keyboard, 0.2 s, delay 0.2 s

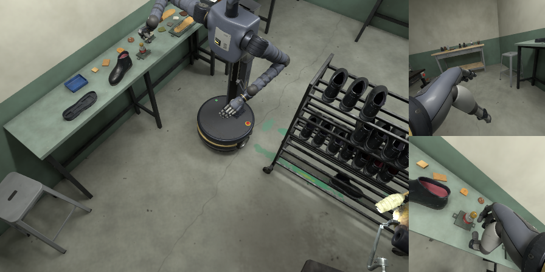R -414 1251 1564, 0 100 -1, -75 1 66, 14, tips 17 27 107, 17 67 108, 6 44 75, -10 40 66, -21 39 60. L 121 1415 1078, -65 76 -8, 42 44 80, 96, tips 15 12 123, 21 -106 124, 4 -106 125, -13 -107 122, -28 -104 102. Base. Camera 2283, 0 85 53, 100 1 0

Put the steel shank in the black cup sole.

R> a20 f12 w51 e7
